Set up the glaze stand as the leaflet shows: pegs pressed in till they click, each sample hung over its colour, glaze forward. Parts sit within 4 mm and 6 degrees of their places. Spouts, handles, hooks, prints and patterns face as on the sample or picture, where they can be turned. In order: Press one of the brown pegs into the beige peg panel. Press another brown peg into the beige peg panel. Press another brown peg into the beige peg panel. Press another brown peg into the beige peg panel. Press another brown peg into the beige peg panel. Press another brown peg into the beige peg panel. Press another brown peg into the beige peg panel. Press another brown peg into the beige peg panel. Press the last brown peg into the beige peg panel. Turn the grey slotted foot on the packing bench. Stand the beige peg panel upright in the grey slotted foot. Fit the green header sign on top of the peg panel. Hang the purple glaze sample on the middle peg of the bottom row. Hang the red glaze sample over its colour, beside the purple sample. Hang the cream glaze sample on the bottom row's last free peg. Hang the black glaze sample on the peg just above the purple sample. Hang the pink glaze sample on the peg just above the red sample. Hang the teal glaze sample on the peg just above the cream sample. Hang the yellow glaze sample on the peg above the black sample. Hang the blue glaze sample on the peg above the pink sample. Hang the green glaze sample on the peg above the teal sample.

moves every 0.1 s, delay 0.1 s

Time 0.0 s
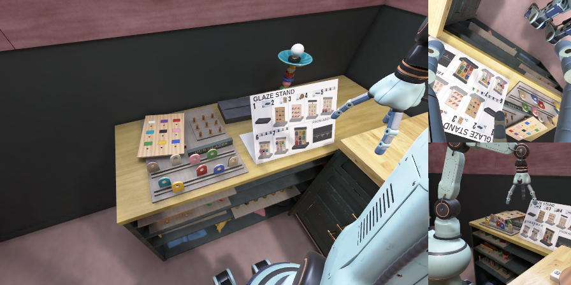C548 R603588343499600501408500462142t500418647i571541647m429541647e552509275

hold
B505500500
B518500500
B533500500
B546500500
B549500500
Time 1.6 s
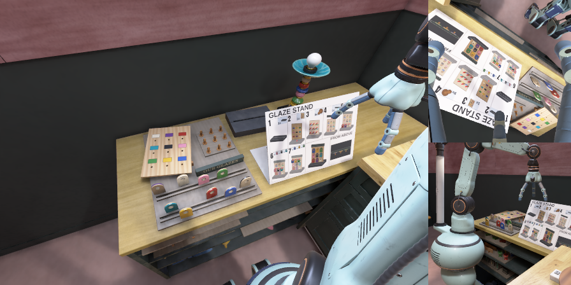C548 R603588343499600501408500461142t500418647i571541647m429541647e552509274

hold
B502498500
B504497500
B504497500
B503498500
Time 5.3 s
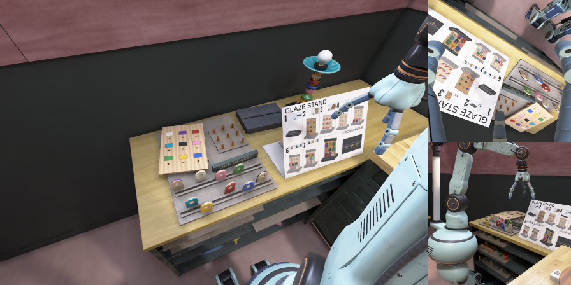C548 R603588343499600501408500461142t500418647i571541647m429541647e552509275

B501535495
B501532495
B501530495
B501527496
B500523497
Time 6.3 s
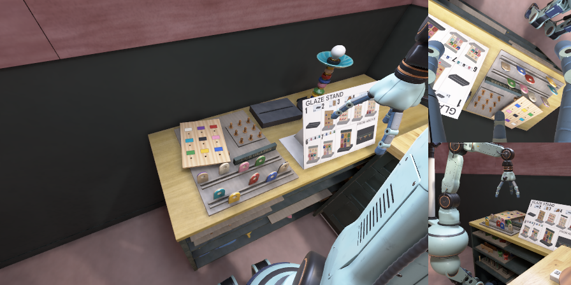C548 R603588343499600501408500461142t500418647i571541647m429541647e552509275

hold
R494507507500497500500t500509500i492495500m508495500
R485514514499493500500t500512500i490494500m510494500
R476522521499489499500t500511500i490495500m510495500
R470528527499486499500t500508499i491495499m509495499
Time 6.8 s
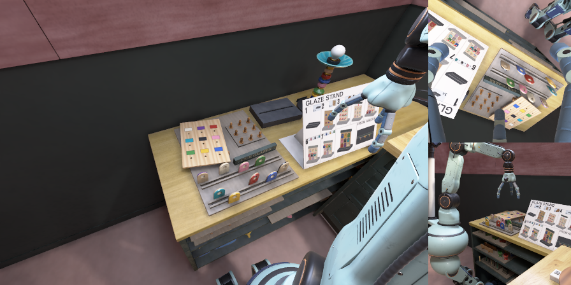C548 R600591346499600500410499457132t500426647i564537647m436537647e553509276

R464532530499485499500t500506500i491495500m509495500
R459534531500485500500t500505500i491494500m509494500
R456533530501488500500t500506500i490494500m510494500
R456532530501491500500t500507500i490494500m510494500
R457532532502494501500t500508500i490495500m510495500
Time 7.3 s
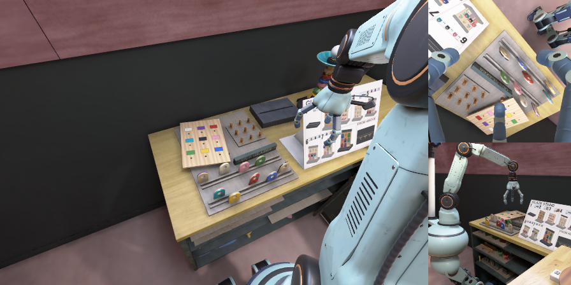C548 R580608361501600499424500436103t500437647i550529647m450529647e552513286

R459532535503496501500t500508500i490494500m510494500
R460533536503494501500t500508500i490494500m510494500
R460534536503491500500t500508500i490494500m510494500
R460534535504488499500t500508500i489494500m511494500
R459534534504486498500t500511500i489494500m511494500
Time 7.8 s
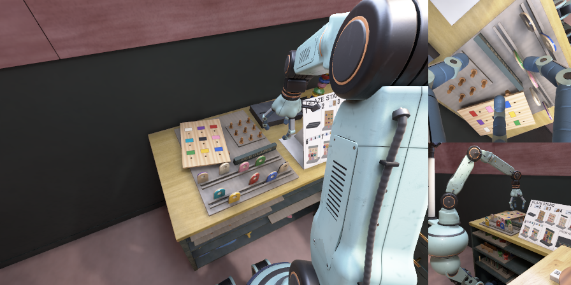C548 R558626379502600502433502426072t500449647i536520647m465520647e548522303

R458535531504485498500t500512500i489494500m511494500
R458535528503485498500t500512500i490494500m510494500
R462532522503487499500t500512500i495497500m505497500
R469527516503490499500t500513500i496498500m504498500
R481524510502494500500
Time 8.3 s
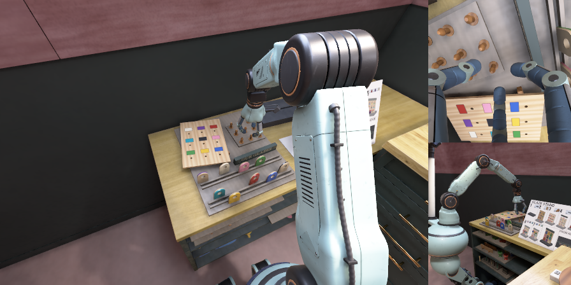C548 R536644394504600507454508411039t500466647i521512647m479512647e539535317

R492520505501497500500t500505498i491495496m509495496
R499511502t500504500i499499500m501499500
R500504500t500506498i493496497m507496497
Rt500511496i489493494m511493494
Rt500500501i503502501m497502501
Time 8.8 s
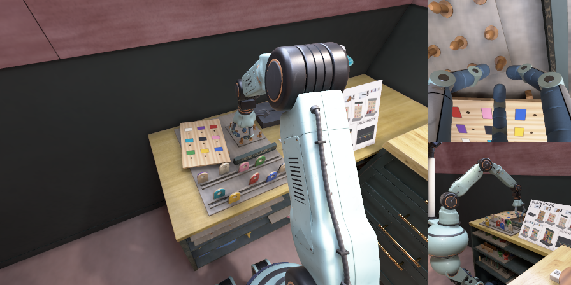C548 R531652397505599509460510409023t500478646i516509646m484509646e536540322

R501501500t500497502
R501507501
R500514501500500501500
R500517501
R501516501
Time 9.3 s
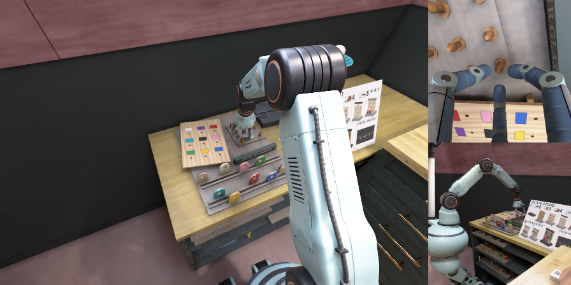C548 R531655398504600509460510409027t500479646i518511646m482511646e536541323

R501515501
R500511501
R500508500
R500505500
hold
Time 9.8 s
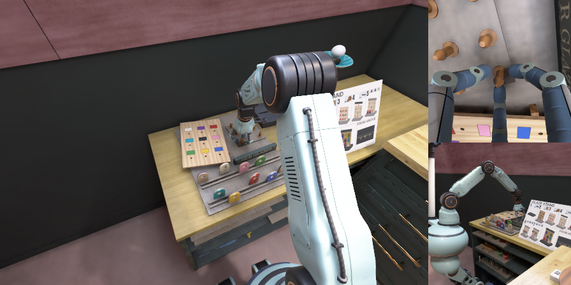C548 R531662398504600509460510409027t500478647i519511647m481511647e536545326

hold
hold
Rt500505500i496497500m504497500
hold
Rt500505500i496497500m504497500
Rt500505500i495498500m505498500
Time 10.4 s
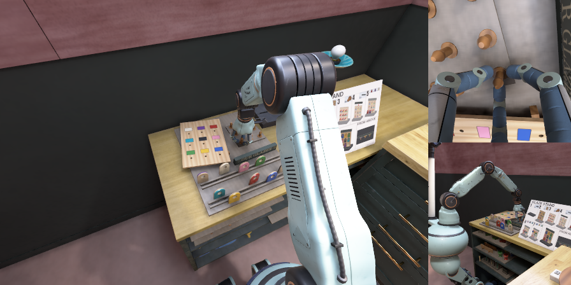C548 R531663398504600509460510409020t500483647i516509647m484509647e536545326

Rt500505500i495498500m505498500
Rt500505500i495498500m505498500
Rt500505500i495497500m505497500
Rt500501500i495497500m505497500
Rt500502499i498498499m503498499
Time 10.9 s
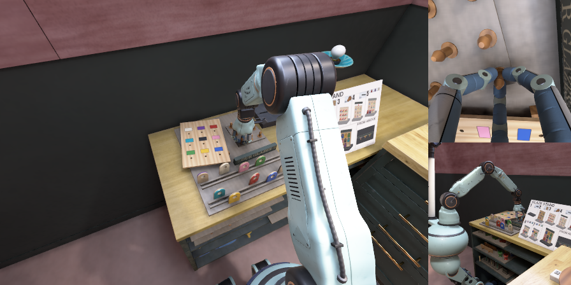C548 R531663398504599509460510409008t500488647i510506647m489507648e536545326

Rt500505497i494496496m506496496
Rt500506497i494497496
Rt500505498i495498497m505497497
Rt500504498i496498497m504498497
hold
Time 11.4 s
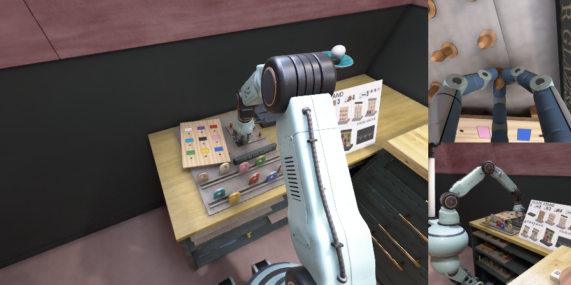C548 R531663398504600509460510409007t500489647i510506647m490506647e536545326

Ri496498498
R500499500
R500496500
R500493499
R500490499
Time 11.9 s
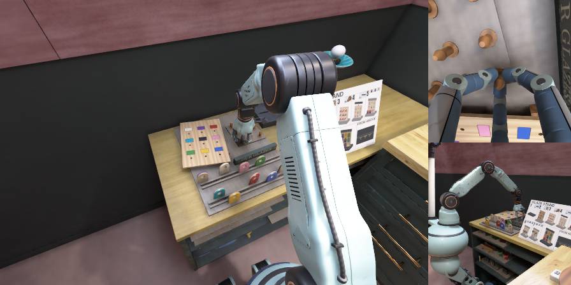C548 R531662398504599509460510409007t500489646i510506647m490507646e536545326

R499486500
R499482500
R492482505
R479486513499500500500
R464490520497500501500
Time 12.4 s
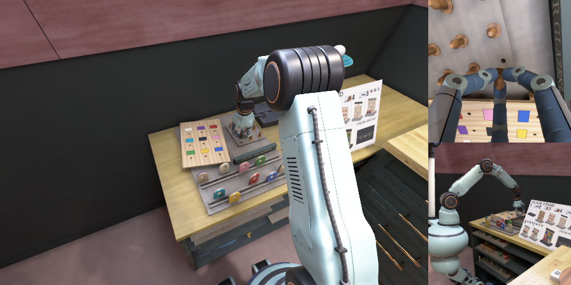C548 R528653400504600509460510409007t500489646i510506647m490507646e536542323

R452491524497501502500
R446491522497501502500
R443491517497500501500
R445493511497500501500
R449494506497501502500
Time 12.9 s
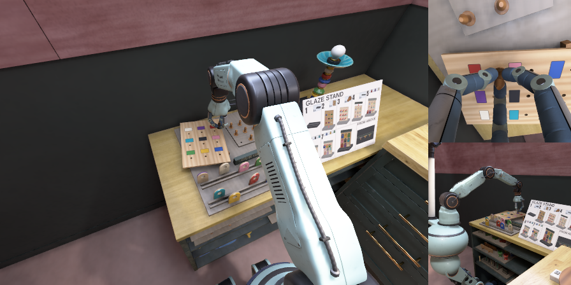C548 R501648410502600503459503409007t500489646i510506647m490507646e525555329

R459497503i495496498m505496498
R471502500499500501500i495496497m505496497
R484507499
R493511500i496497498m504497498
R499510501500500501500i496498498
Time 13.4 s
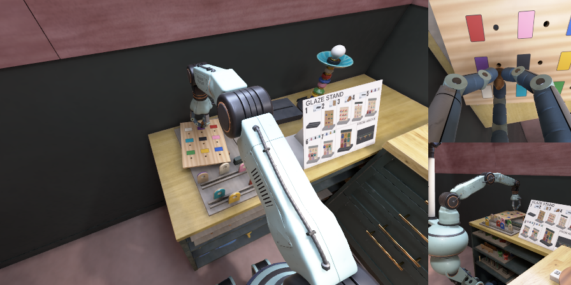C548 R484649410500600500459500409007t500489646i510506646m490506646e516567332

hold
hold
hold
R501505500
R501510500501500499500
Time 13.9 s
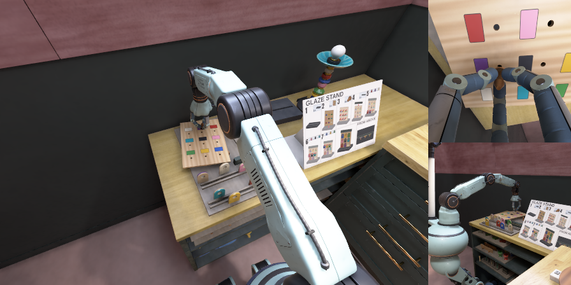C548 R484651411499600500459500409007t500489646i510506647m489506647e516568332

R500510500
R498507500502500499500
R497506500
R497505500
R497504500
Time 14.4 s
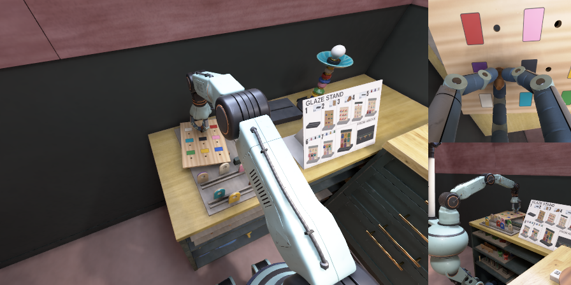C548 R484656411501600502458502409007t500489646i510506647m489506647e515569332

R498503500
R499503500
hold
R501502499
R502502498
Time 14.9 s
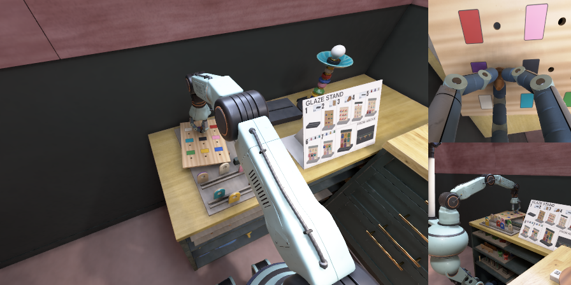C548 R483657411501600502458502409007t500489646i509506647m489506647e514570333

R501503499499500500500
R500504500499500501500i496496497m506498497
R500505500498500501500i495496497
R500506500m506497497
R500507500
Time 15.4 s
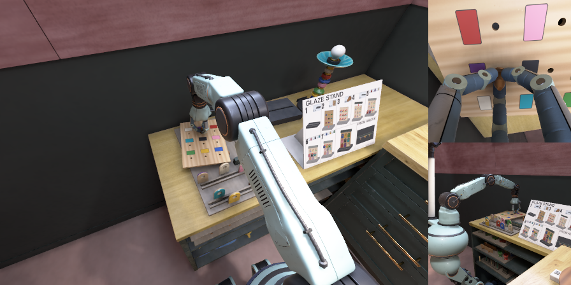C548 R483658410500600500459500409007t500489646i510506646m490506646e515570333

R500508500
R500509500
R500511500
hold
R500511500
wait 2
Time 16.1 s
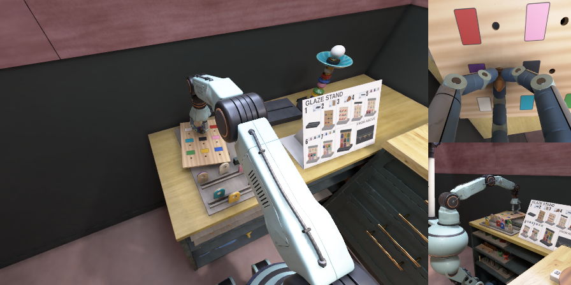C548 R483659411499600500459500409006t500489646i510505646m490506646e514572334

R500508500t500502499i497499499m503498499
R500505500t500501500i499500500m501500500
R500502500t500498500i502501500m498501500
R501501500t500496500i504502500m496502500
R500500500t500490500i508505500m492505500
R500499500t500491500i508505501m491505501
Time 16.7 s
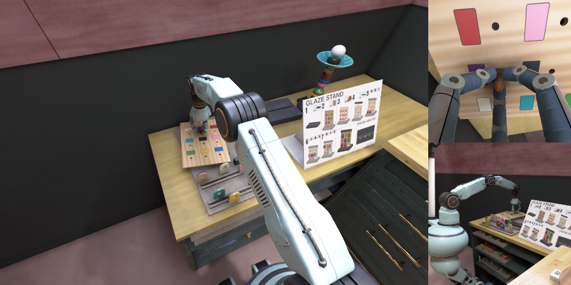C548 R483659410500600500459500409012t500486646i512507646m488507646e515572333

R500498500t500494500m494503501
Rm498501501
R500496500
R500492500
R500487500
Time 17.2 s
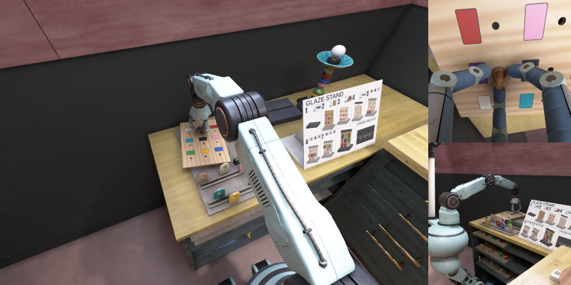C548 R483657410500600500459500409028t500478646i519511647m481511647e515571333

R500482500
R500477500
R502476500
R508481501500501500500
R518486503500503500500
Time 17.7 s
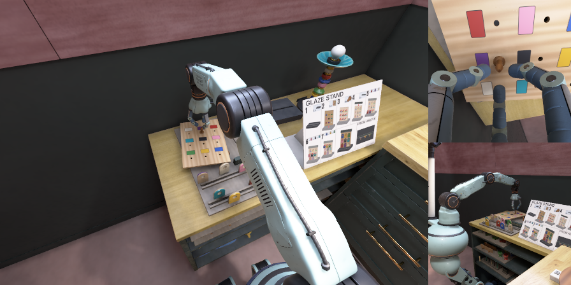C548 R484646410500600500458500409028t500478646i519511647m481511647e515566332

R533495504501506499500
R547501504502509498500
R555504501502510498500
R557505498502510498500
R555505494503510498500
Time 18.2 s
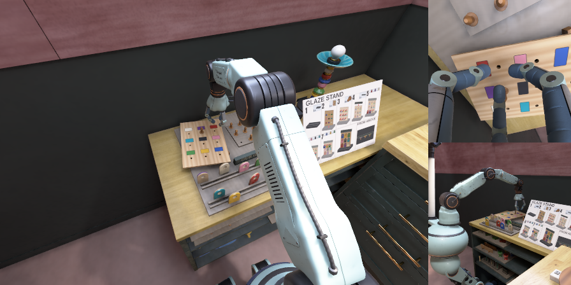C548 R506645412502600503446503416028t500478646i519511647m481510647e524557331

R555506490503511498500
R554505486502510498500
R552505484502510498500
R544506484502508498500
R534507486501506499500
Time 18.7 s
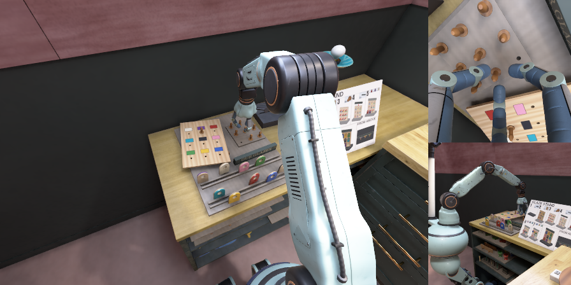C548 R535648405506600507431509428028t500478646i519511647m481510647e537545326

R519511492500504499500
R508514497
R502511500
hold
hold
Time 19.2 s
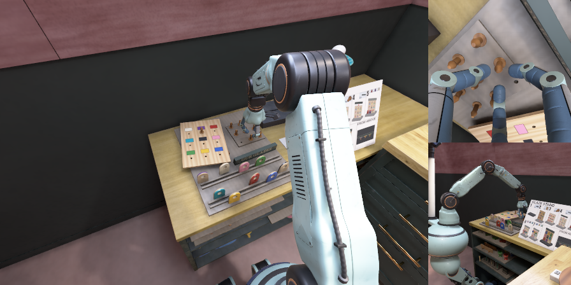C548 R542654402507600507428510431028t500478646i519511647m481510647e541544325

hold
R500506501
R500513502
R500516502
R500514501
R500512501
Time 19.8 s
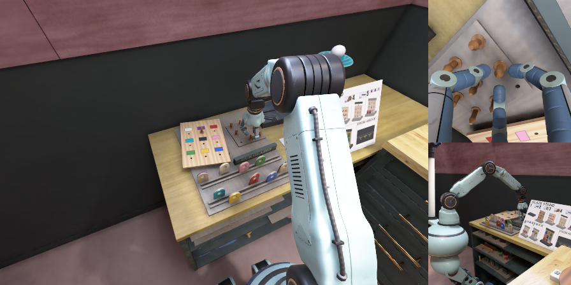C548 R542658403507600507428510431028t500478646i519511647m481510647e541547327

R500510501
R500507500
R500505500
hold
hold
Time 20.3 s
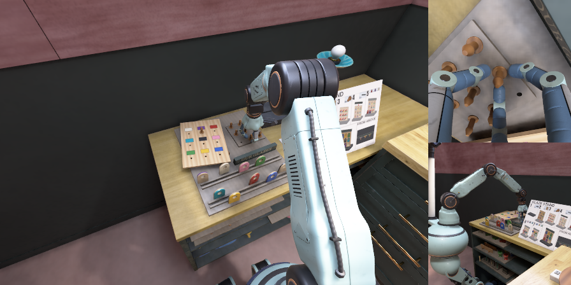C548 R542663403507600507428510431028t500478646i519511647m481510647e541550329

hold
Rt500504500i496498500m505498500
hold
Rt500504500i496497500m505497500
Rt500504500i495497500m505497500
Rt500504500m505497500
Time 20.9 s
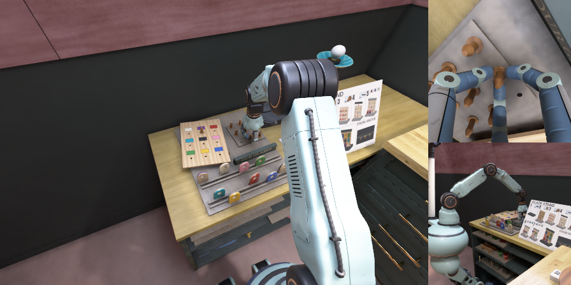C548 R542663403507600507428510431019t500482646i515509647m486508647e541550329

Rt500504501i495497500m505497500
Rt500504501i495497500m505497500
Rt500505500i495497500m505497500
Rt500502499i498499499m503498499
Rt500505497i494497496m507496496
